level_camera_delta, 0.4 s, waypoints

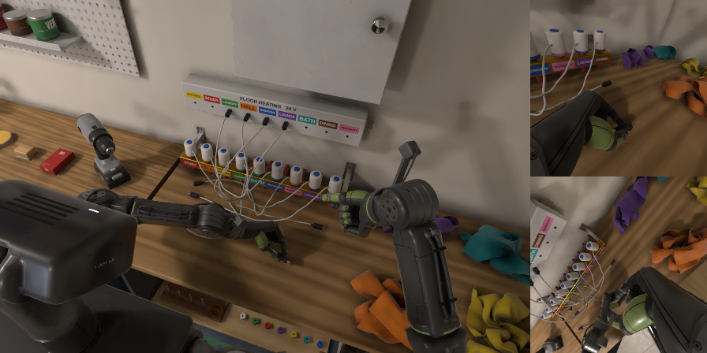R 147 565 474, -73 43 53, 60 78 19, 16, tips 15 25 124, 15 69 125, 6 43 74, -10 40 66, -21 39 60. L 53 842 516, 53 70 -47, -66 -1 -75, 0, tips 15 -37 124, 16 -59 125, 6 -44 64, -10 -41 57, -21 -40 52. Base. Camera 875, 1 72 70, 100 -1 0

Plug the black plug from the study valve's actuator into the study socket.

R500500500t499499500i500500500m500500500r500500500l500500500 L432451503481477507500t503477490i504523490m500499499r499499499l500500500 B500500500
